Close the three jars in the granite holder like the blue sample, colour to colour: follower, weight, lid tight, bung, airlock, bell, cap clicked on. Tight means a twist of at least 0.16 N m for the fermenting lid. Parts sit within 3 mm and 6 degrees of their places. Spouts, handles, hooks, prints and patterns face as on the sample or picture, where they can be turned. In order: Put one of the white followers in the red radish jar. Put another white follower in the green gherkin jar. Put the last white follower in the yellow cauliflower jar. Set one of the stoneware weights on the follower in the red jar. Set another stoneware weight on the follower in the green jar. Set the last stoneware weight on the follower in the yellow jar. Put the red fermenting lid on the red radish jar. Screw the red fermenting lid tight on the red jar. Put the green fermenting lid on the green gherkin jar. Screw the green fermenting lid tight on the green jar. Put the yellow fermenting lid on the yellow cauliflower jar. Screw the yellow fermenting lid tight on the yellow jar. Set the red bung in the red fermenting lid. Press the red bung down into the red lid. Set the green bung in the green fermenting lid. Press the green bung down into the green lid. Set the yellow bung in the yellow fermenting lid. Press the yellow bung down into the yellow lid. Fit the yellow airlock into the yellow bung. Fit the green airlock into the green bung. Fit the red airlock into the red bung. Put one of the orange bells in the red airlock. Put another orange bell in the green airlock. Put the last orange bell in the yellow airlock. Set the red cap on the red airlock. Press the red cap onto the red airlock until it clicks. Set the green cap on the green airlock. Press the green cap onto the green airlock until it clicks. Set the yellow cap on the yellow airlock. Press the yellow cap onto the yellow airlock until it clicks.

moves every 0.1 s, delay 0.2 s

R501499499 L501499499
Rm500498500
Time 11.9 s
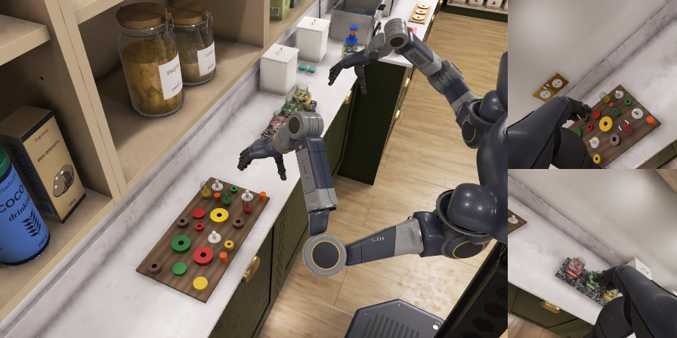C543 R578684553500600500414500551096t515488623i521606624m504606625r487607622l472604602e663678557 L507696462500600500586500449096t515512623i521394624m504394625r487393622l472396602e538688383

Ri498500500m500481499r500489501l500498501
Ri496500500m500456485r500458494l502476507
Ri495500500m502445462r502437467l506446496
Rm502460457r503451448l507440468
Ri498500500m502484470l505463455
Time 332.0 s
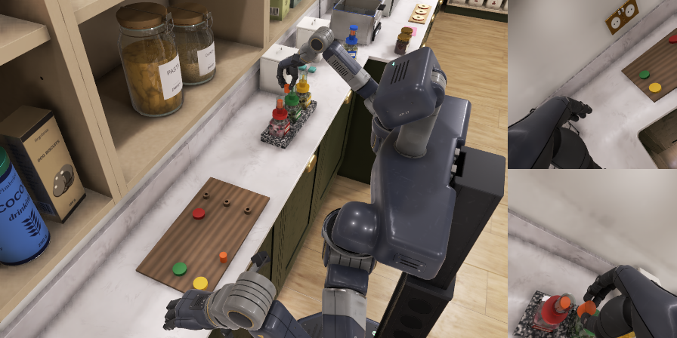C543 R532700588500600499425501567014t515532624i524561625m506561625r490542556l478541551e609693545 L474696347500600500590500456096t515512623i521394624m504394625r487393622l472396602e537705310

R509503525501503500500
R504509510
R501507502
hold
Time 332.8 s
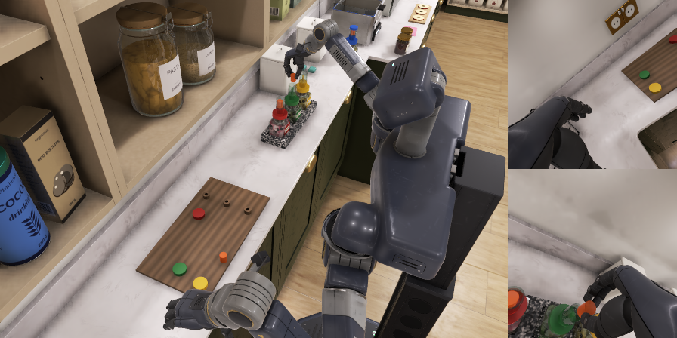C543 R537702603500600500429500570014t515532624i524561625m506561625r490542556l478541551e608692546 L474696347500600500590500456096t515512623i521394624m504394625r487393622l472396602e537705310

R501500498
hold
hold
hold
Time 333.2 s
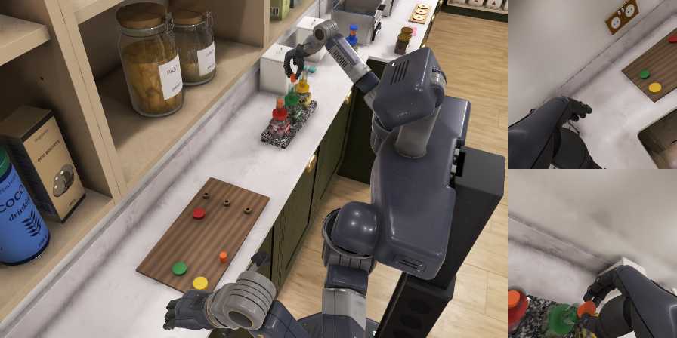C543 R538702603500600500429500570014t515532624i524561625m506561625r490542556l478541551e609692546 L474696347500600500590500456096t515512623i521394624m504394625r487393622l472396602e537705310

R500503499
R500507498
R500510498500500501500t501511497i499493497m500495498r499501499
R501510499
R501510500
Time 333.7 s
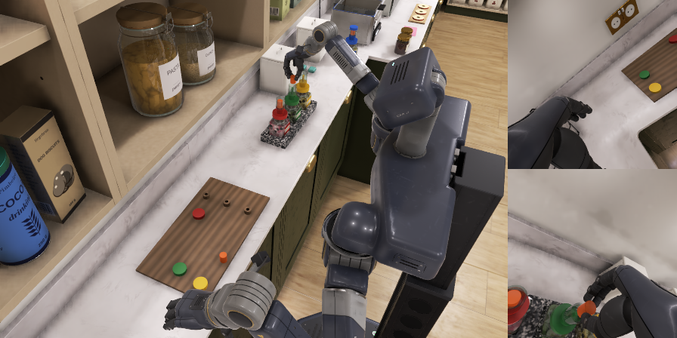C543 R537704603500600500429500570014t515532624i524561625m506561625r490542556l478541551e609694545 L474696347500600500590500456096t515512623i521394624m504394625r487393622l472396602e537705310

R501509500
R501506499t501509498i499495499m500496499
Rt501506499i499497499m500497499
Rt500502500i500499500m500499500
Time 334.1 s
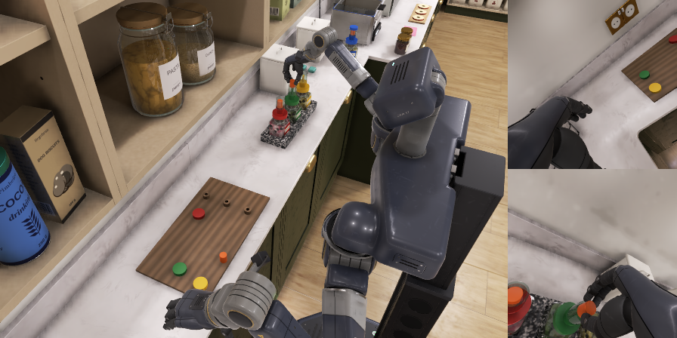C543 R537709603500600500429500570014t515532624i524561625m506561625r489543556l478541551e609697544 L474696347500600500590500456096t515512623i521394624m504394625r487393622l472396602e537705310

Rt500499500i500501500m500501500
Rt500499500i500502500m500502500
Rt500497500i500503500m500503500
Rt500496500i500504500m500504500
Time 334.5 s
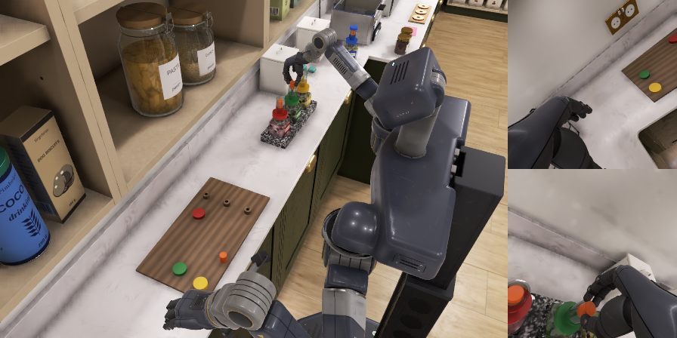C543 R537709603500600500429500570018t515530625i524563625m506563626r489543556l478541551e609697544 L474696347500600500590500456096t515512623i521394624m504394625r487393622l472396602e537705310

Rt500495500i500505500m500506500r500499504l500499502
Ri500504500l501498505
Rr500498507l501499504
Ri500502501r500500504
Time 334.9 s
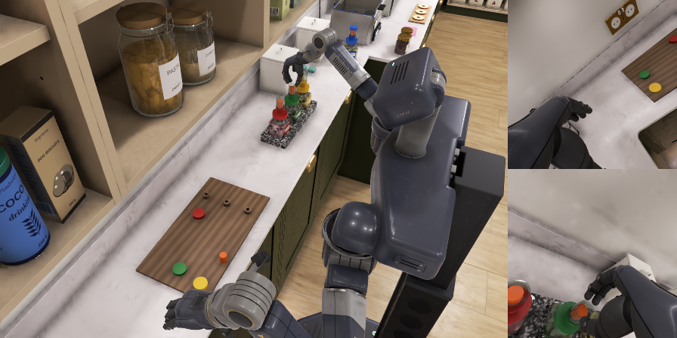C543 R537709603500600500429500570027t514525625i524567625m506568625r490542558l478541552e609697544 L474696347500600500590500456096t515512623i521394624m504394625r487393622l472396602e537705310

Rr500501503l500500502
Rr500500502
Rr500500502l500500502
hold
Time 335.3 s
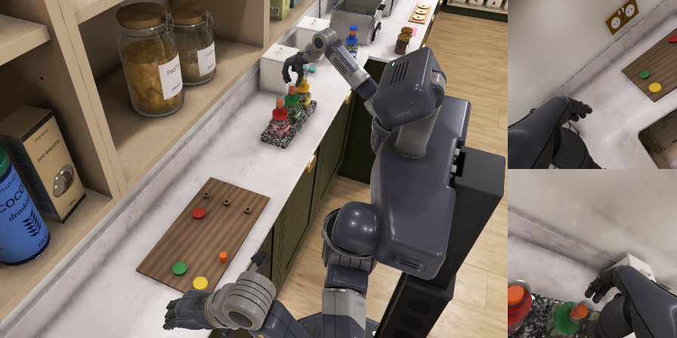C543 R537709603500600500429500570030t514524625i524570626m506570625r490542563l478540556e609697544 L474696347500600500590500456096t515512623i521394624m504394625r487393622l472396602e537705310

Rr500500501l501500502
Rr500499501
hold
R501498500t501498500i500502500m500502500r500499501l500499501
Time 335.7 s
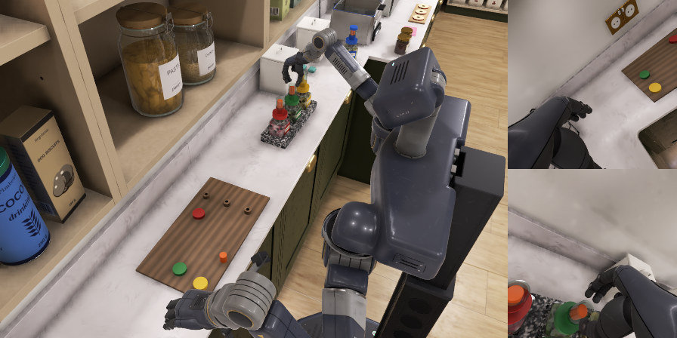C543 R537709603500600500429500570030t514524625i524570626m506570625r490541565l479540559e609697544 L474696347500600500590500456096t515512623i521394624m504394625r487393622l472396602e537705310

R501493500
R501486498
R499477493500499500500
R496472485500498500500i500499500
R491484470500496500500e502494501
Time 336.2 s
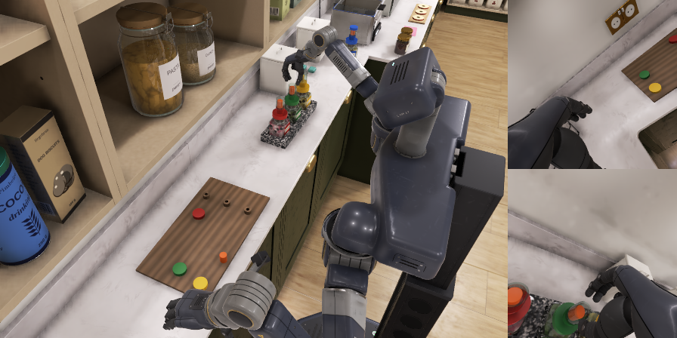C543 R537705602500600500429500570034t515522625i524572626m506572626r490540566l478539560e608694545 L474696347500600500590500456096t515512623i521394624m504394625r487393622l472396602e537705310

R486499457500493500500
R485509452500492500500
R485511452500493500500
R485512452499493500500e499514496
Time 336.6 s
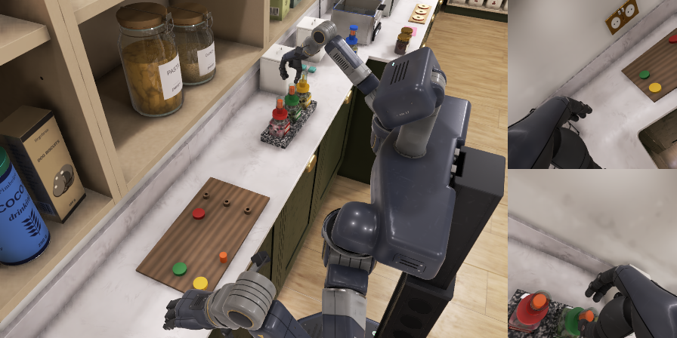C543 R532700588500600500424499564033t515522625i524571626m506572626r490540566l478539560e609696544 L474696347500600500590500456096t515512623i521394624m504394625r487393622l472396602e537705310

R484512452499492500500e496511497
R484511452499492500500e493512497
R484511452500492500500e491510498
R484511452500493500500
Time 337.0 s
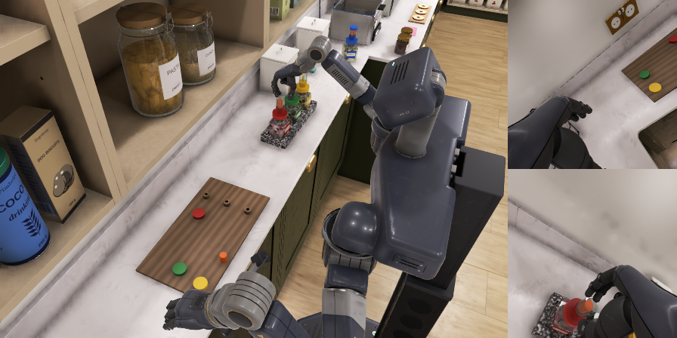C543 R525706566500600500417500555033t515522625i524571626m506572626r490540566l478539560e608702543 L474696347500600500590500456096t515512623i521394624m504394625r487393622l472396602e537705310

R485512453499493500500
R485511453499492500500
R484512452500492500500e483507498
R484511452500493500500e482504499
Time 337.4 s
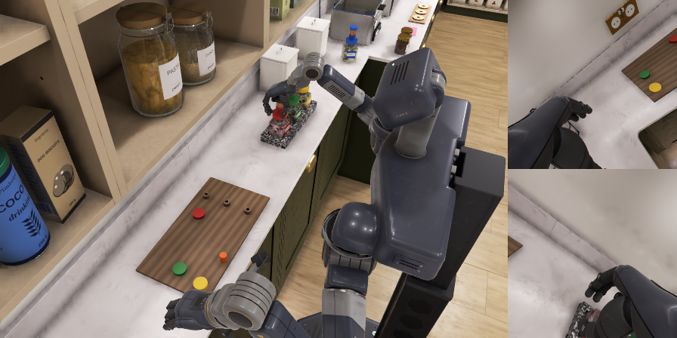C543 R517711545500600500411500545033t515522625i524571626m506572626r490540566l478539560e602707542 L474696347500600500590500456096t515512623i521394624m504394625r487393622l472396602e537705310

R485511452499493500500e479504499
R485512453499492500500e477504498
R485512453500492500500e474505496
R484511453500493501500e472503495
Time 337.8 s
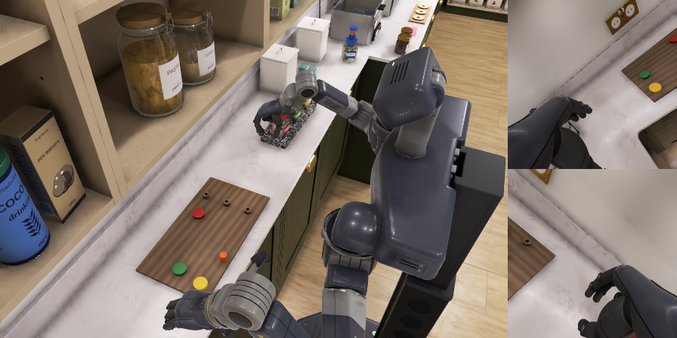C543 R510716523500600500406500535033t515522625i524571626m506572626r490540566l478539560e593708541 L474696347500600500590500456096t515512623i521394624m504394625r487393622l472396602e537705310

R484511452500493501500e470502494
R485511452500492500500e468501493
R485512453499492500500e468501491
R485512453499493500500
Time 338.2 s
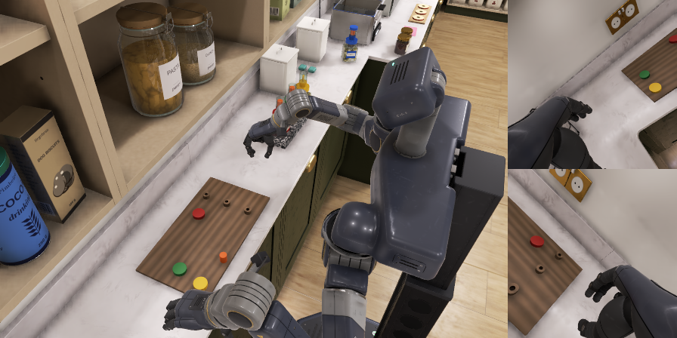C543 R502722502500600500403500524033t515522625i524571626m506572626r490540566l478539560e579709539 L474696347500600500590500456096t515512623i521394624m504394625r487393622l472396602e537705310

R485511453500493500500
R485511453500492501500
R485511453500492501500e467499482
R485511453500493500500e467497480
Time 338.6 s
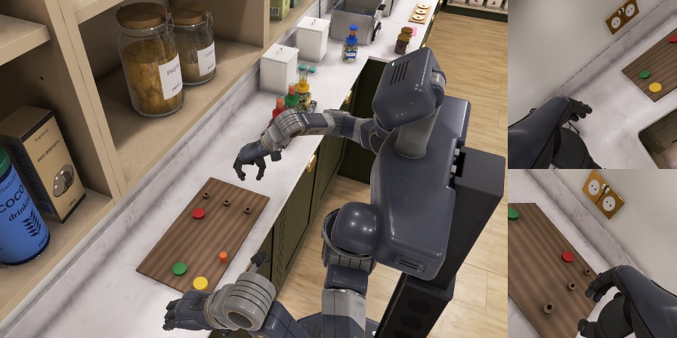C543 R494727481500600500401500512033t515522625i524571626m506572626r490540566l478539560e563710532 L474696347500600500590500456096t515512623i521394624m504394625r487393622l472396602e537705310

R485511453500493500500e468499477
R485512453499492501500e471500475
R485512453499493501500e472499473
R485511453500493501500
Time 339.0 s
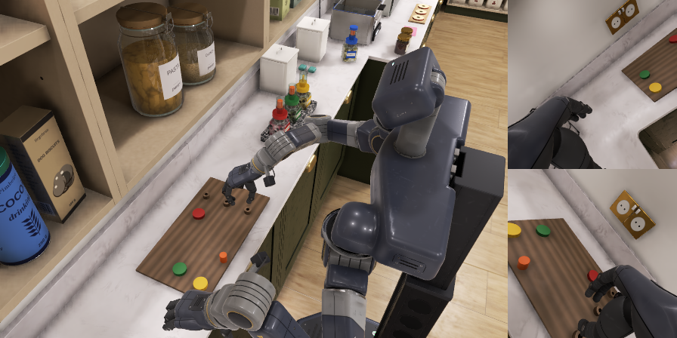C543 R487733459500600500400500500033t515522625i524571626m506572626r490540566l478539560e549709522 L474696347500600500590500456096t515512623i521394624m504394625r487393622l472396602e537705310

R485510454500492501500
R487510458499493500500
R489509463499494500500e483497474
R492506474500496501500e488496482
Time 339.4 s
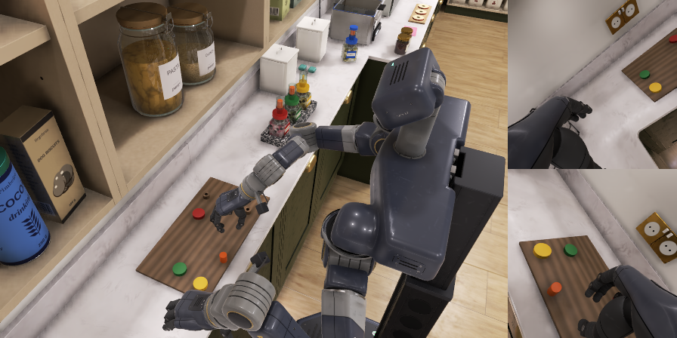C543 R479738436500600500401500488033t515522625i524571626m506572626r490540566l478539560e538709508 L474696347500600500590500456096t515512623i521394624m504394625r487393622l472396602e537705310

R496503485500498501500
R499501494
hold
hold
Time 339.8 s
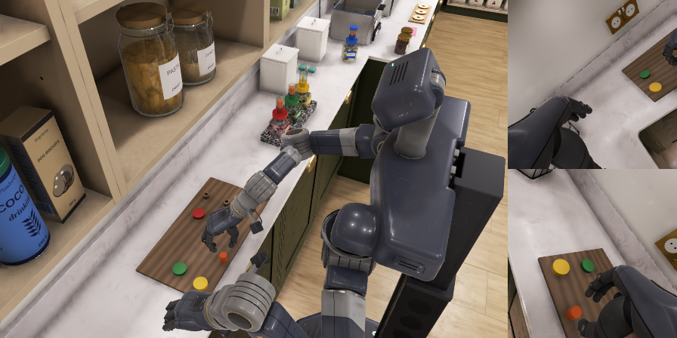C543 R476741428500600500401500484033t515522625i524571626m506572626r490540566l478539560e534707502 L474696347500600500590500456096t515512623i521394624m504394625r487393622l472396602e537705310

hold
R502499500
hold
R501502500
